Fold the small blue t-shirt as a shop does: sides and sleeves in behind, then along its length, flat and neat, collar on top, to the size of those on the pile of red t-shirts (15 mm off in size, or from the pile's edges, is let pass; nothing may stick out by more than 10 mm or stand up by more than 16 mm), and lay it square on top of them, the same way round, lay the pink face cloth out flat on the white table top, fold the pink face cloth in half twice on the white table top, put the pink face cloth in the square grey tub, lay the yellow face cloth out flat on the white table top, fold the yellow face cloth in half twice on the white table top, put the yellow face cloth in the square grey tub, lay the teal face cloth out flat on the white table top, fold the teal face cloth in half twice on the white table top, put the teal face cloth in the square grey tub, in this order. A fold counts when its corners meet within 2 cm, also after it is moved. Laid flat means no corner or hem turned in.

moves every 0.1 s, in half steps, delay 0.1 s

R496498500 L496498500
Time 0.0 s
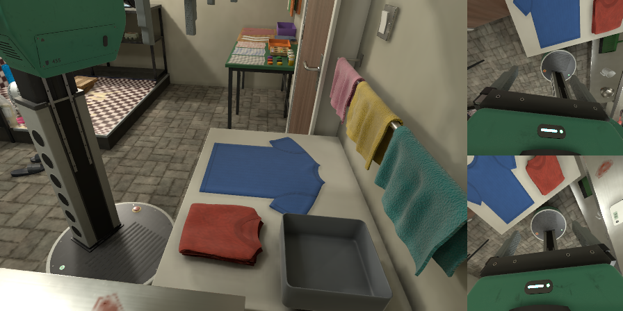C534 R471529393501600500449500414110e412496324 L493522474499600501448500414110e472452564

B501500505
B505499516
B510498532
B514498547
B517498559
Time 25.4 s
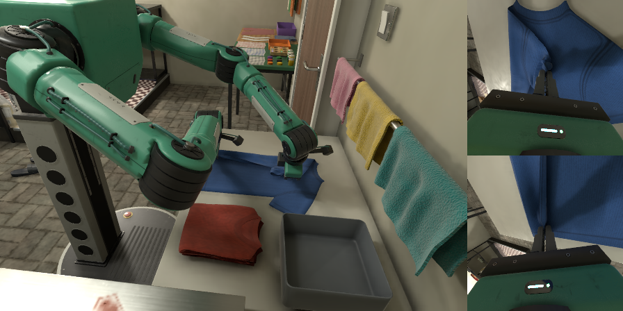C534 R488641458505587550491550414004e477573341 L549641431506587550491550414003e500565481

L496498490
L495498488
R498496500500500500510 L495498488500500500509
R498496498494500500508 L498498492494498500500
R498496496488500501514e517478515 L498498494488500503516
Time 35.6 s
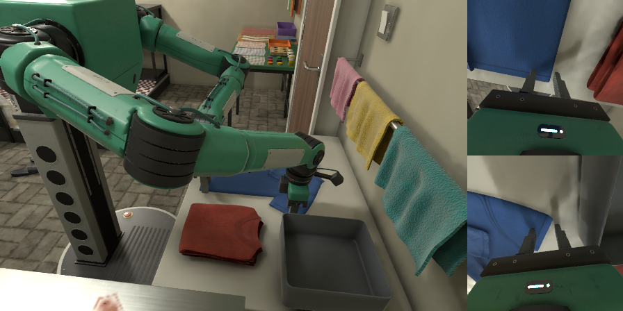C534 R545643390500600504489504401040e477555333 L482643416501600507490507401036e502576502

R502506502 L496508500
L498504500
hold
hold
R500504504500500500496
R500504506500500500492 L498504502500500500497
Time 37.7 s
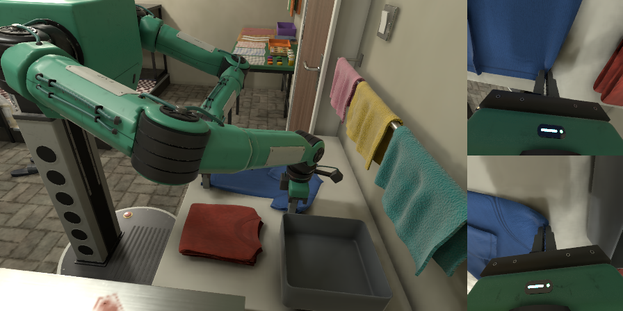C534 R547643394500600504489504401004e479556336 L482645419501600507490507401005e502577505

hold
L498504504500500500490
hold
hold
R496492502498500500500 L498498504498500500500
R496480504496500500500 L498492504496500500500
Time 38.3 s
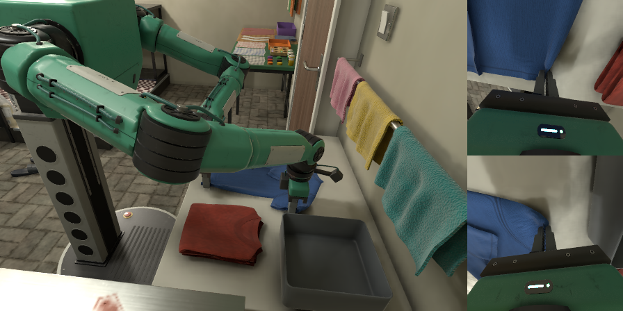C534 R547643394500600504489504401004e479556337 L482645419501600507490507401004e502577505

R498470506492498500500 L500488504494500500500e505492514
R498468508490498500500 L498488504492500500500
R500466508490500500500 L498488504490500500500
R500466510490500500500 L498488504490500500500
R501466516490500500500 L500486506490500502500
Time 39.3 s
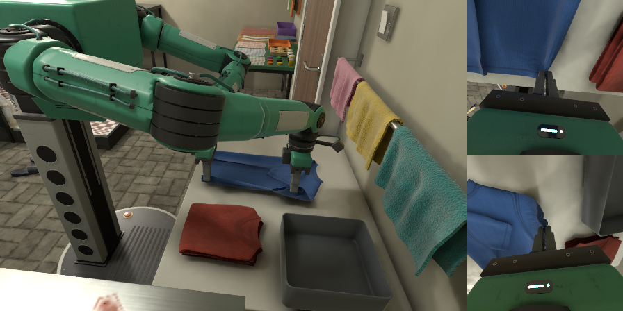C534 R547629399499599489490489401003e484546344 L483639421499600492490492401004e503577517

R502470540486500501500 L501488516486500501500
R504472544486500501500 L499488518486502503500
R504476548486500503500 L501490518486502503500
R502480548486500503500 L501492518486500501500
R502486550486500501500 L501494520486500501500
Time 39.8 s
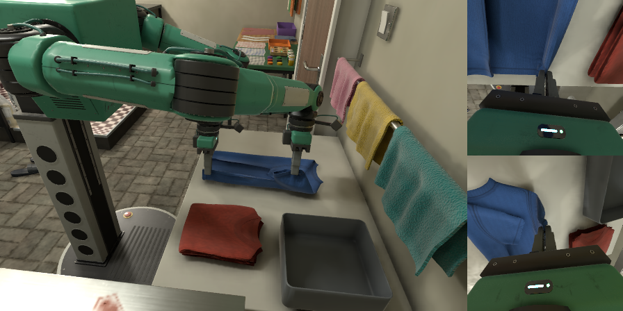C534 R548621410497597476490476403003e490540357 L483636425497598479489479403004e502578528

R502488552486500501500 L499496520486500501500
R502494552486500501500 L499496520486500501500
R504498552486500501500 L501498520486500501500
R504504550486500501500 L501500520486500503500
R502508550488500501500 L499502518486500503500
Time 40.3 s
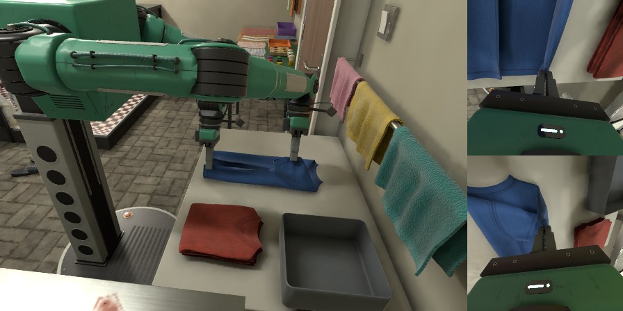C534 R550619424496593464490464407003e495540375 L484635431497594467490467406004e498580540

R502512546488500501500 L499502516486500501500e484504541
R502516542486500501500 L501504516488500501500
R502518538486498501500 L501506516488500501500
R500520536488498501500 L501506514488500501500
R499522530488500501500 L498506510488500501500
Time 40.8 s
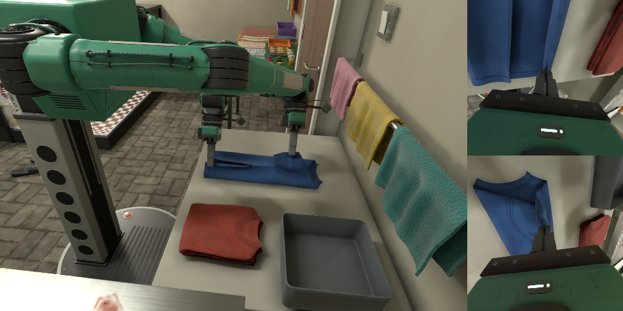C534 R551622435495589454490454412003e496545394 L484636435495590457490457410004e494582551

R501526526488500501500 L498506508488500503500
R501528520488500501500 L498508506488500503500
R499526516490500500500 L500508506488500501500
R499524514490500500500 L498508504490500500500
R498524510490500500500 L498508504490500500500
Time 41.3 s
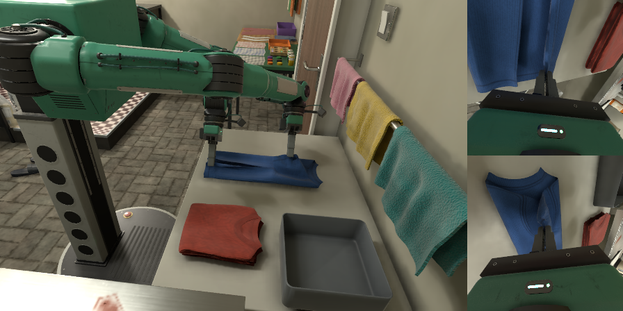C534 R552629442494583444491444418003e494554411 L484638438494585448491447416004e489584559

R498524506490500500500 L498506502490500500500
R498522502492500500500 L498506500492500500500
R498520502494498500500 L498506500494500500500
R496516500494498500500 L498504498494500500500
R496508498 L498502498
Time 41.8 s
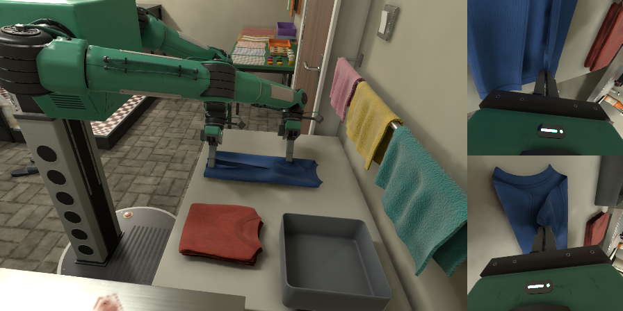C534 R552636445493578438491437422003e489562422 L484641439494580441491440420004e485586563

hold
hold
hold
hold
hold
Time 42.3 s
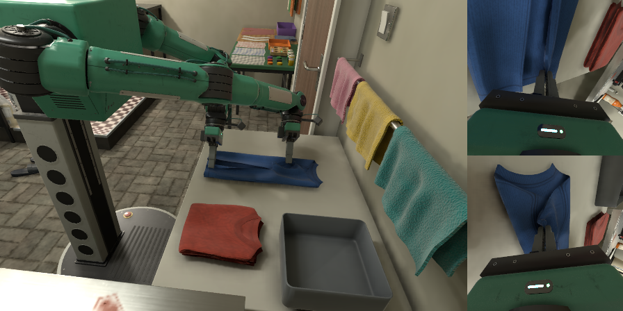C534 R552638445493577436492436424003e488564425 L485641439493579439491439422004e484587564

R494496494 L498500496
R494496492
hold
hold
L496498498
hold
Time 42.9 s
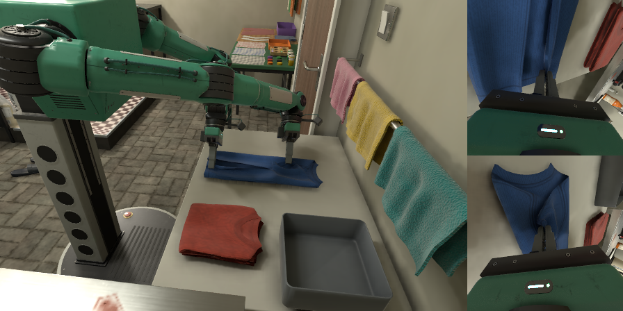C534 R552638445493577436492436424003e489563423 L485641438493579439491439422004e484587564

hold
hold
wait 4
R496492502
R498488510
R499486518e483528525 L498496500504500500500
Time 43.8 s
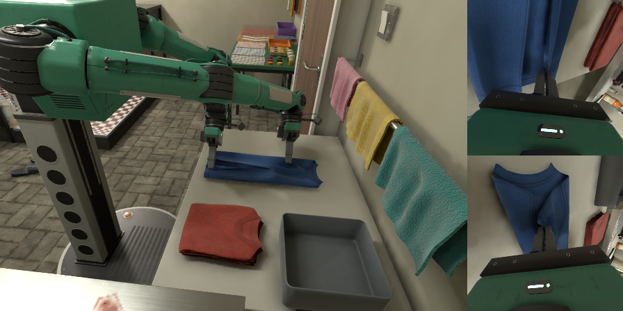C534 R552637445493577436492436424003e489563423 L484641438493579439491439422004e484587564

R498492510500500500509e481546517 L498496502508500500510
R498498498502502500500e488536505 L500496500514500499508
R498500496504502500511 L500498500522500497504
R496498504506500498500 L498498504526500497500
R496496508508500498506 L498496508528500497504
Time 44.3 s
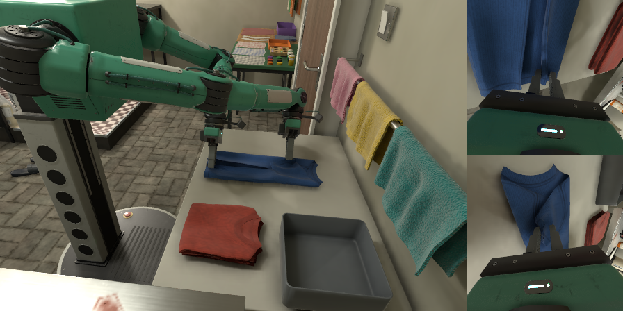C534 R553636448493578438492437423020e487569425 L485641439494585447491447416018e488585560

R498496510510500498500 L501498512530498497500
R499496516514500499500 L499498512532500497500e534472452
R499494520516500499500 L499500516534500496500
R499490522520500497500 L501500520534500496500
R497482520524500497500 L501500522532500497500
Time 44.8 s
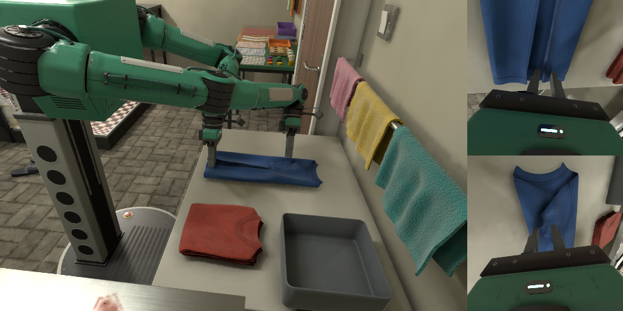C534 R553636452494584446491445417026e488568422 L485641442497596472490472405022e496579549

R497474518528500497500 L499496524530500497500
R492468508530500497500 L501490524528500497500
R486464497532500497500 L499482524524500499500
R479464481534500496500 L497464524514500499500
R475466469534500496500 L495446528
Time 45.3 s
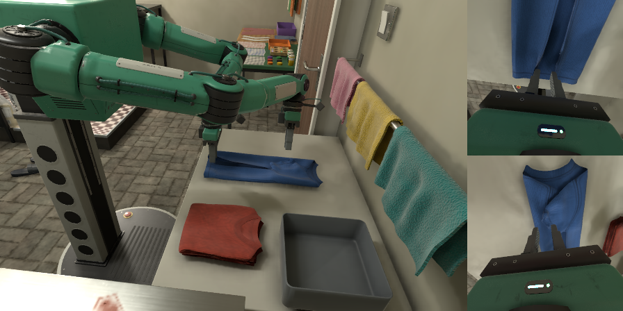C534 R552629456497595468490468406026e493565403 L486640449500600497489497401022e500574541

R470474459530502497500e493518386 L494434534e503454532
R470482459524502499500 L489434533e501454532
R481492473514500499500 L493458520e499476520
R491498488 L496484508
hold
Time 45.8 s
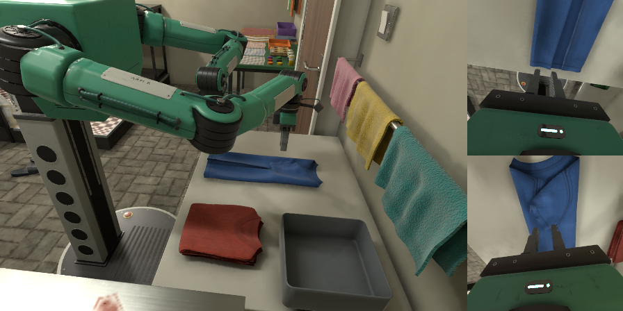C534 R546624447500600491489491401026e492567376 L484625456500600500489500401022e501565547

R498498500500500502500
hold
hold
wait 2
R500500500
hold
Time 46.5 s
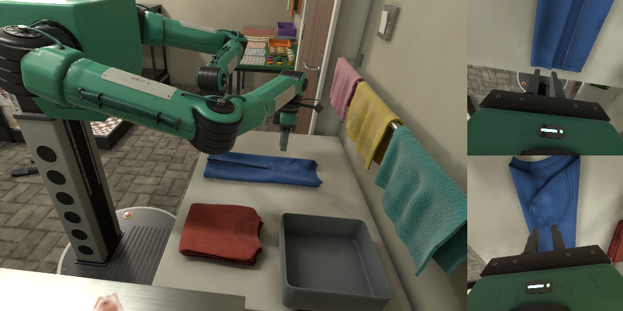C534 R546624447499600491489491401026e492568376 L484625457500600500489500401022e501565548

R500500500
hold
hold
hold
R488494493500498500500 L502498508500506500500
R479492483502496500507 L507496516500512500507
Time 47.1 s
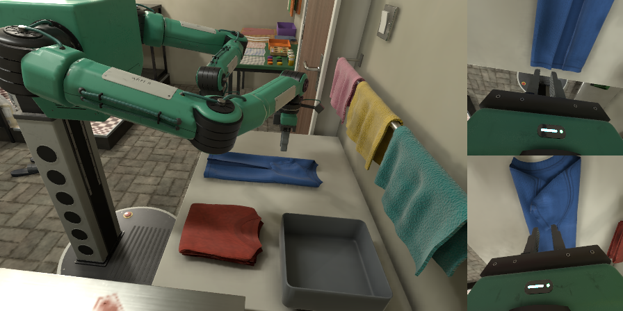C534 R546624447499600491489491401026e492568376 L484625457500600500489500401022e501565548

R473490475502494500500 L511494524500516500500
R469488471502494500506 L513494527502520500507
R463486468502492500500 L514494533502524500500
R460486464502492500505 L516494537500526500506
R456486460502492500500 L518494539500528500500
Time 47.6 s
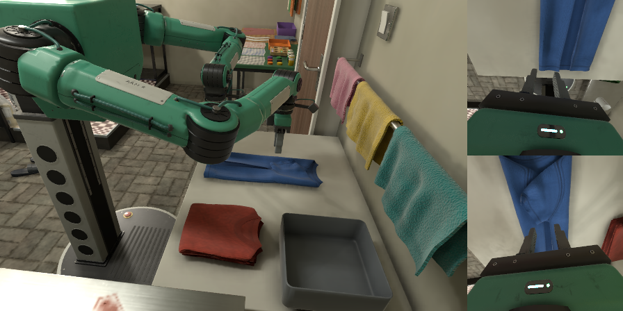C534 R540622442499600493494493400038e490568366 L487625462500600500476500403034e499562554

R454484458502490500507 L520494543500530498507
R452484458502490502500 L522494545500530498500
R450482456502490502506 L522494547500532500507
R450482456504488502500 L522494547502532500500
R450482454504488500506 L522492547502532500507e478478539
